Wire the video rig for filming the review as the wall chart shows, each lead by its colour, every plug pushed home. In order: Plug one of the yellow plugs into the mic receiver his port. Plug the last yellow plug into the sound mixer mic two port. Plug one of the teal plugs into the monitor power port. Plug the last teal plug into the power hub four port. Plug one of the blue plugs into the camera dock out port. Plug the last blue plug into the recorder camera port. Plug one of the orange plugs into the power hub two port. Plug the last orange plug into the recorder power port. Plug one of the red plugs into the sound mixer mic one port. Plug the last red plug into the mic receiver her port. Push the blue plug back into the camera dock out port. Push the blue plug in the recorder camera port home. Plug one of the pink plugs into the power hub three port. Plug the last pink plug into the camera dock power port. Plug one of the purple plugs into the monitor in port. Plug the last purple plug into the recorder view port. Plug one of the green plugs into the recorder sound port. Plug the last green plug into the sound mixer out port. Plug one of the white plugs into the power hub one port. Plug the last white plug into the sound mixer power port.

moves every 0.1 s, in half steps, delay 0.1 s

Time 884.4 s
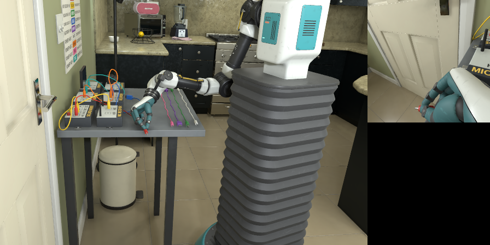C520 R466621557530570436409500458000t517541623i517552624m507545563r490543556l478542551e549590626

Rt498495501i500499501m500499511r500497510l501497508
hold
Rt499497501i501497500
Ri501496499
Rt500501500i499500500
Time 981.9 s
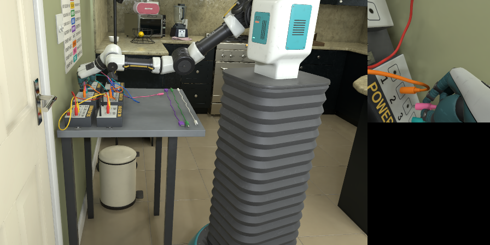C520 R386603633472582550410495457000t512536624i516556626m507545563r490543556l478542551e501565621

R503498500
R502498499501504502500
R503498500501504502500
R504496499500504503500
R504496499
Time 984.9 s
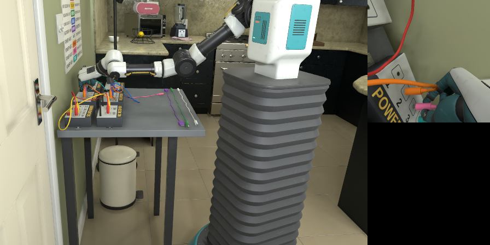C520 R387607633471581551407488465000t511536624i516556626m507545563r490543556l478542551e502567620

hold
hold
R504504499
R502500499
hold
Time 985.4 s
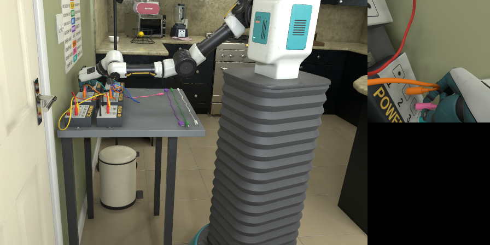C520 R387607633471581551407488465000t512536624i516557626m507545563r490543556l478542551e502567620

hold
R504500499
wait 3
R504498499
hold
hold
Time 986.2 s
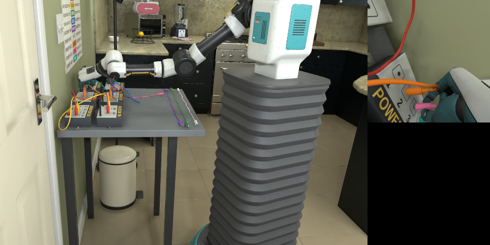C520 R387607633471581551407489465000t512536624i516556626m507545563r490543556l478542551e502566620

hold
Rt504511497i501489496
Rt499500500i500499500
Rt500498500i500502500
Rt501496500i500504500
R503496500t502495500i499506499m500500502r500499502l500499501
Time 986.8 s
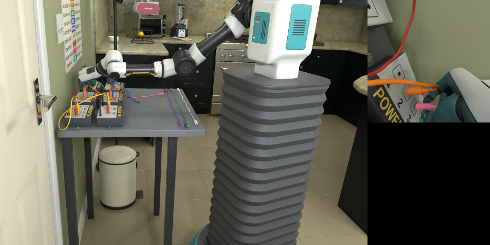C520 R387607633471581551407489465003t511534624i516559626m507545563r490543556l478542551e502566620

Rt503496500m500497504r500500504l501498505
Rt503499500i500502499m500499507r500499505l500499503
Rm500500504r500499503l501498503
Ri500499500m500500503r500497504l501498503
Rm500500502
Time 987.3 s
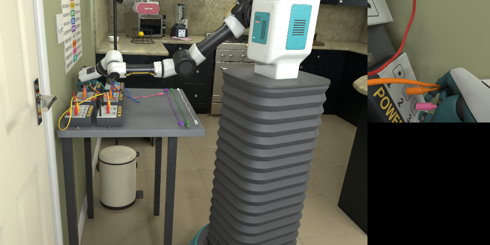C520 R387607633471581551407489466008t515530624i516563625m507543569r490542561l478539555e502566620

R503490498r500499503
R503482498m499500502r500500502l500500502
R502474499m499500502r500500502
R502472499m500500502
R502476499m500500502l500501501
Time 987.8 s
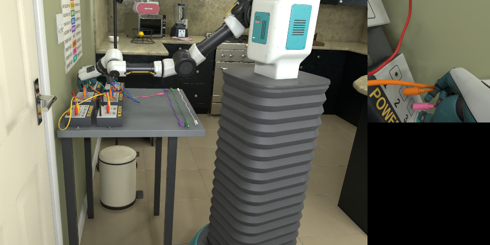C520 R387605633471581551407489465007t515531624i515563625m506543572r490540565l479538559e502566620

Rm500501502
Rr500501500
hold
hold
Rt500504500i500496500
R503494500
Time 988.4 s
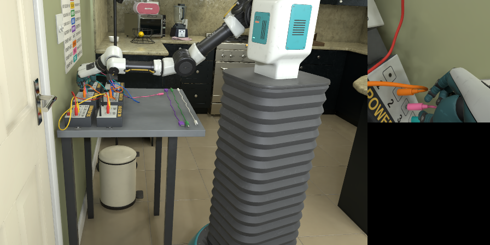C520 R386603633471581551407489466007t515531624i516563625m506544574r490540566l479539560e502566621

Rt500504500i500495500
Rt500504500i500495500
R503496500t500504500i500495500
Rt500504500i501495500
Rt501503499i501496499
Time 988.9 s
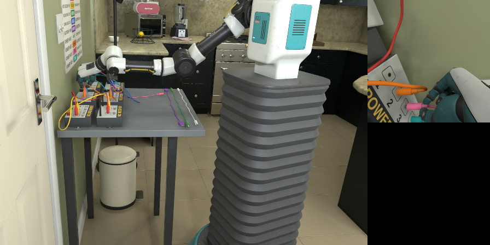C520 R386603633471581551407489465000t515536625i516556626m506544574r490540566l479539560e502566621

Rt501510496i502489495m500500498r500500498l500500498
Rt502517493i503482492m500500497r500500497l501500497
Rt502521492i504479491m500500497r500500497
Ri504479491m500500497r500500497l501501497
R504498499t502521492i504479491m500500497r500500497
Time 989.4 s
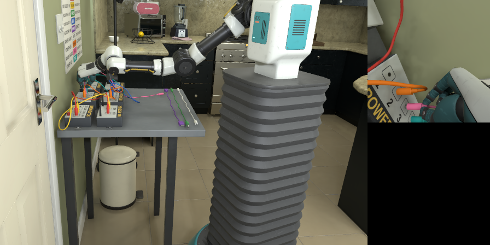C520 R386603633471581551407489466000t515538624i516554625m506544571r490540563l479539557e502566621

R506504498i504478490m500500497r500500497l500500498
R509508498t502522491m500500497r500500497l500500498
R509512498t503522491i504477489m500500497l500500498
R507514500m500500497r500501497l500501498
R507512500m500500497l500501498
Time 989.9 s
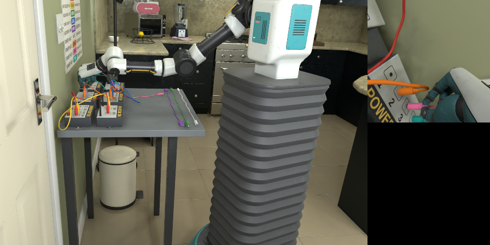C520 R387603633471581551407488465000t513539624i517554626m506544566r490540559l479540553e502567621

hold
Rm500501498r499501499l500501499
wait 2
R507514502r500502499
R507518502
R510520503
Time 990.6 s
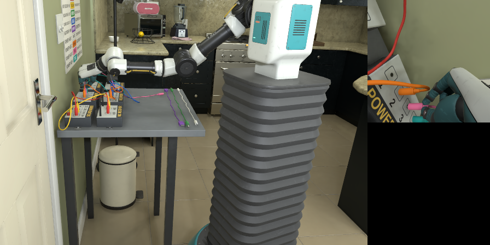C520 R387603633470581551407487465000t513539624i517554626m506545563r490542556l478542551e503567621

R510522503
hold
hold
hold
hold
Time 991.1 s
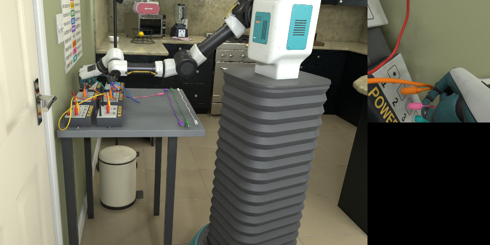C520 R387604633470581551407487465000t513539624i517554626m506545563r490543556l478542551e503567621

R507510502
R506506501
R504502499
R504498499
hold
hold
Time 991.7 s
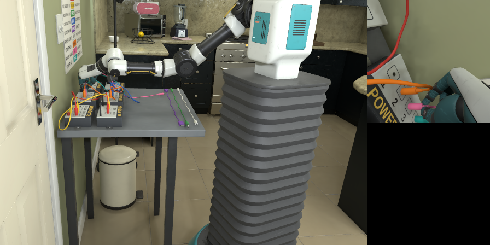C520 R387604633471581551407488465000t513539624i517554626m506545563r490543556l478542551e503567621

hold
Rt503514494i502485493m500500502r500499502l500499501
Rt502501499i499499498m500497505r500498505l501497503
Rt501491501i498509500m500498508r500496507l501498507
Rt502490501i498510500r500498507
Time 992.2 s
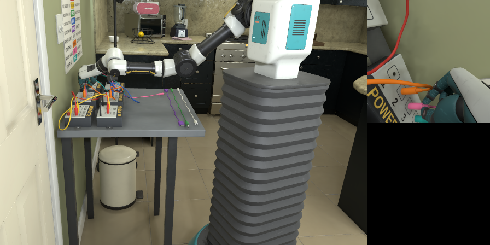C520 R387604633471581551407488465000t514538623i517556625m506543567r490542559l478540553e503567621

Rt501490501i498510500l500500504
R502494499t500496500i499504500m500500502r500501503
Rm500500502r500500502l500500501
Rt500501500i500499500m500500502
Rm500501502
R503492498
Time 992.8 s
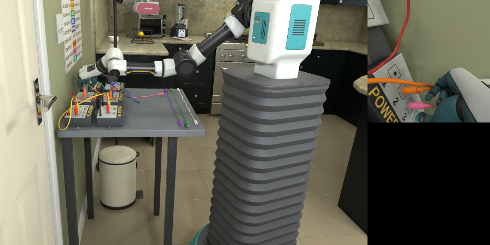C520 R387605633471581551407489466011t515529624i515565625m506543573r490540566l478539559e503567621

R508478491
R512460483
R518444474
R521434469
R518424471
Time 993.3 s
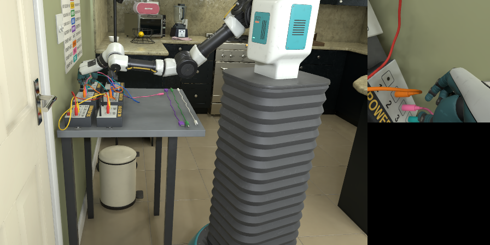C520 R389597630471581551407489465010t515529624i515565625m506544574r490540566l478539559e504568621

R513420480
R507428490
R505444496
R503466500
hold
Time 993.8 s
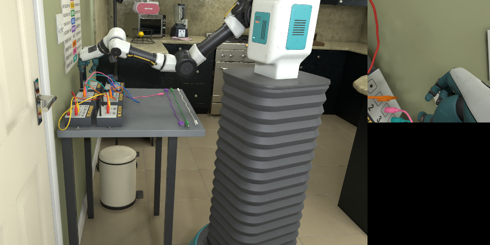C520 R391582626471581551407489465010t515529624i515565625m506544574r490540566l478539559e503567621

hold
R503496498
hold
hold
B500500499
B500500490
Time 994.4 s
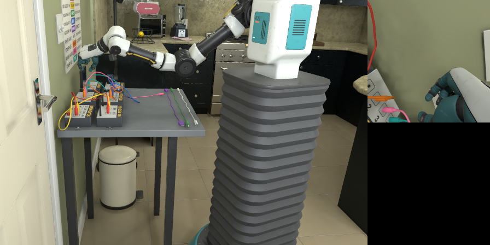C520 R391581626471581551407489466010t515529624i515565625m506544574r490540566l478539559e502567621

B500499474
B501499456
B501499442
B501499435
B501499435
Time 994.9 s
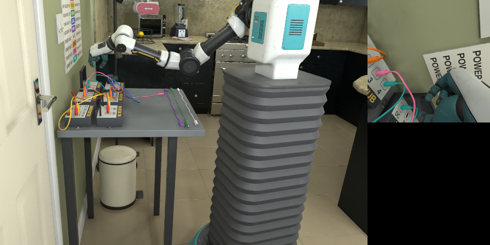C520 R400581653479581554403489479010t515529624i515565625m506544574r490540566l478539559e508567630

B501499443
B500500454
B500500472
hold
hold
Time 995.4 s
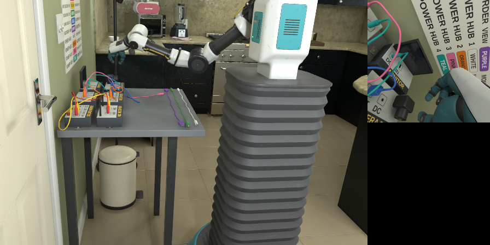C520 R415581682488581557401489495010t515529624i515565625m506544574r490540566l478539559e519567643

hold
hold
hold
hold
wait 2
R517500500502508499500
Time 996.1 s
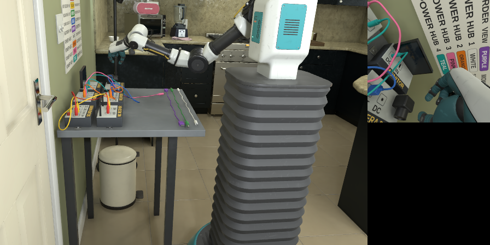C520 R414581682488581557401489494010t515529624i515565625m506544574r490540566l478539559e519567644

R531506501505516496500
R550514503505524494500
R559516505507530492500
R568518507508536491500
R570522507510538490500
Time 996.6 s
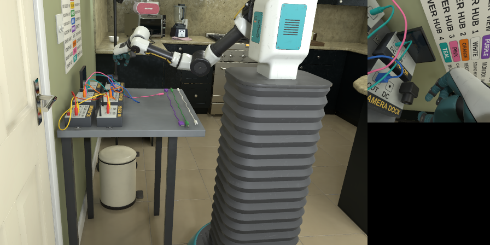C520 R423584683499580560401492509010t515529624i515565625m506544574r490540566l478539559e522570642

R573522507510538490500
R574522509510538490500
R574522509510540490500
R574522509510540490500
R574524509510540490500
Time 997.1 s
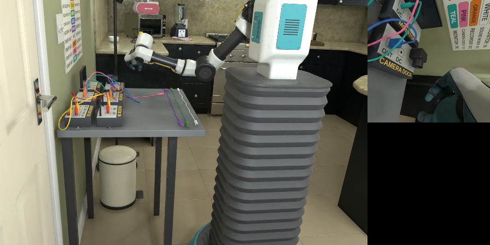C520 R441589685525574562408498540010t515529624i515565625m506544574r490540566l478539559e527575640

R573524510508540491500
R574524512510540490500
R574524512510540490500
R571534511508538491500
R567548509507534490500
